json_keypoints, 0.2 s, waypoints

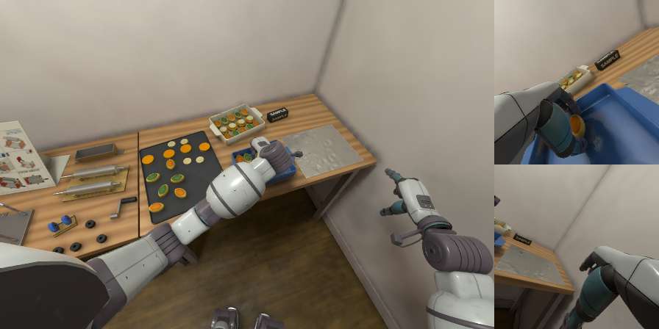R 516 -413 936, 56 -1 -83, 83 -2 56, 86, tips 21 -14 152, 22 130 153, 9 54 93. L 675 39 838, 17 10 -98, -84 -50 -20, 48, tips 20 -23 153, 34 -91 155, 9 -91 155. Base. Head 9 53. Camera 129 12 1518, 59 9 -80, 15 -99 0
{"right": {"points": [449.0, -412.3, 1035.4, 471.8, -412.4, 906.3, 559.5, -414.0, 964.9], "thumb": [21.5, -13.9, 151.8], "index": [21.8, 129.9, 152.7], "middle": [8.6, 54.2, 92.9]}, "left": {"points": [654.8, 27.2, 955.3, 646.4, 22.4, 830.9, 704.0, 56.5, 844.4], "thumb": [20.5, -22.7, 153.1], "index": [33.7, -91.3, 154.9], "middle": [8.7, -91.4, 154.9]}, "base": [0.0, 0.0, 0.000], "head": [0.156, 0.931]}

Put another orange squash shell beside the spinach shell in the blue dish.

{"right": {"points": [449.1, -412.4, 1035.4, 471.8, -412.5, 906.2, 559.7, -414.2, 965.0], "thumb": [21.2, -13.5, 151.9], "index": [22.0, 129.5, 152.5], "middle": [8.6, 54.1, 92.8]}, "left": {"points": [654.6, 26.9, 954.3, 652.5, 25.4, 831.3, 697.8, 52.2, 841.9], "thumb": [20.4, -27.2, 152.5], "index": [33.5, -89.0, 154.7], "middle": [8.7, -89.8, 154.3]}, "base": [0.1, -0.1, 0.000]}
